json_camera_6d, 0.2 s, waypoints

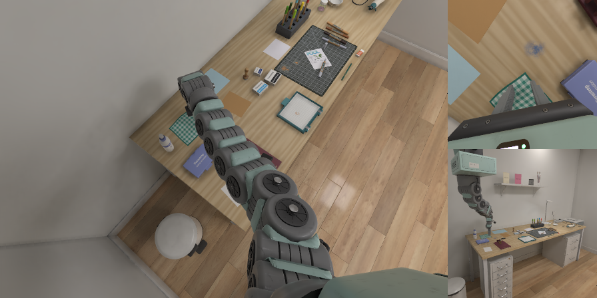R -116 -128 938, 0 36 93, 35 87 -34, 41. Base. Camera 1615, 0 -36 -93
{"arm": {"position": [-0.116, -0.128, 0.938], "rotation": [0.937, -0.323, 0.129, 0.348, 0.874, -0.340], "gripper": 0.041}, "base": [0.000, 0.000, 0.000]}

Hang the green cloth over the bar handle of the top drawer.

{"arm": {"position": [-0.118, -0.119, 0.959], "rotation": [0.939, -0.321, 0.127, 0.345, 0.877, -0.335], "gripper": 0.041}, "base": [0.000, 0.000, 0.000]}
